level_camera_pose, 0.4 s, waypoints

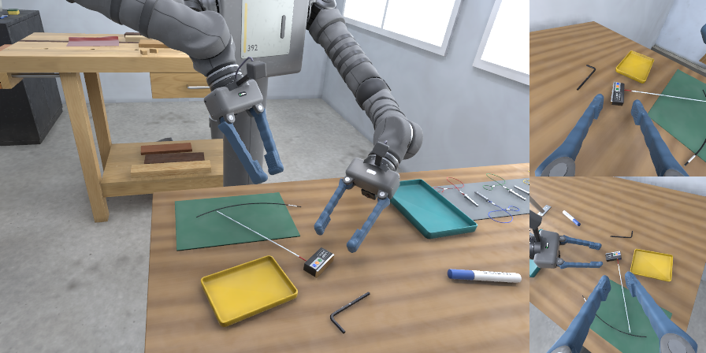R 22 316 552, 46 80 -39, -64 0 -76, 30. L 165 433 523, -54 56 -63, -76 0 65, 56. Camera 476, 3 51 86, 100 -6 0
R505579388546580461436500424030 L541608381446556437424500565056

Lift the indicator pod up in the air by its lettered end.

R505579388546580461436500423030 L537613375448557436422500563056
